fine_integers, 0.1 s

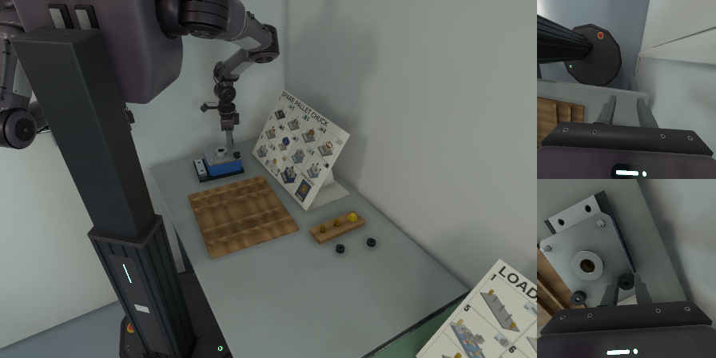R 481 -85 842, 0 0 -100, 96 30 0, 26. L 228 202 940, 0 0 -100, 70 71 0, 37. Base. Camera -671 -554 1590, 76 21 -61, 24 -97 -2
48143,-8473,84238,18612,25253,26,2612,22816,20188,94004,-11919,-29065,45,3666,0,0,0

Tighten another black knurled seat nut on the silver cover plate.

48147,-8446,84260,23091,21240,-4,0,22796,20193,94005,-11922,-29069,22,3666,7,0,1
